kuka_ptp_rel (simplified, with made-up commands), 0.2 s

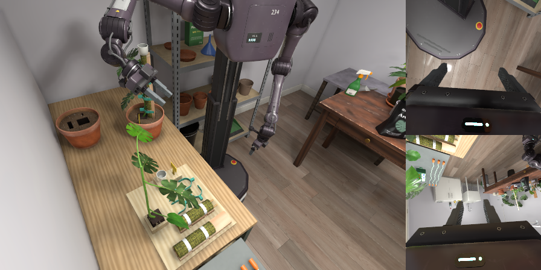R joints 71 132 -89 116 -39 55 44, 294 -440 1237, 50 66 -55, -78 63 5, 42. L joints -16 10 -29 61 -7 -57 63, 141 168 667, -26 9 -96, -44 88 20, 110. Torso joints 939. Base. Camera 928 -561 1665, -67 29 -68, 33 94 8

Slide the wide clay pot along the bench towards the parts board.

R: PTP_REL {A1 -9.80, A2 -1.36, A3 6.13, A4 -7.69, A5 -2.72, A6 7.45, A7 -12.22}
